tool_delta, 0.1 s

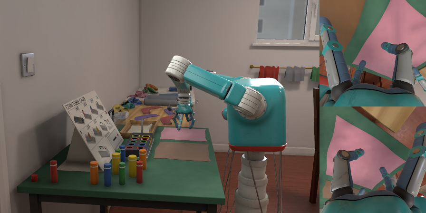R 152 410 1787, -1 100 1, 94 1 -34, 55, tips 0 -34 123, 96 0 108, 0 35 123, -96 0 108. L 134 411 1593, 1 100 0, -94 1 33, 55, tips 0 34 123, 95 0 110, 0 -34 123, -97 0 108. Base. Camera 481, 0 19 98, 100 -1 0

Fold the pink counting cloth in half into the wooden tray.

R500503506500500500501t500500500i500500500m500500500r500500500 L500497506500500500501t500500500i502500498m500500500r500500500 B500500500
